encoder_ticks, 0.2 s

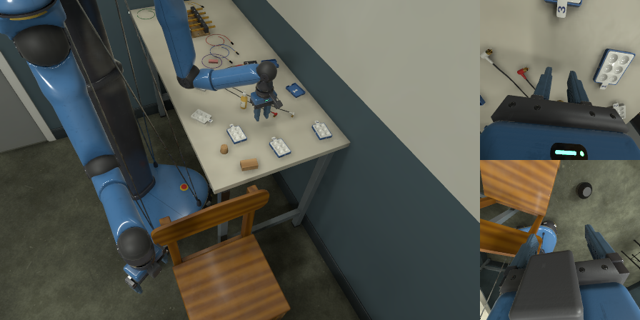R joints 24 18 93 0 -110 -24, 495 -404 59, 0 0 -100, 0 -100 0, 94. L joints 19 1 114 0 -113 128, 414 333 58, 2 1 -100, -54 -84 -2, 32. Torso joints 730. Base. Camera 825 -522 1000, -30 52 -80, 83 56 6
2325,2247,3101,2048,796,1770,94,2267,2061,3341,2048,759,3508,32,730,0,0,2048

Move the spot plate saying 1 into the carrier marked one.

2325,2247,3101,2048,796,1770,94,2227,1976,3425,2048,760,3560,32,730,0,0,2048
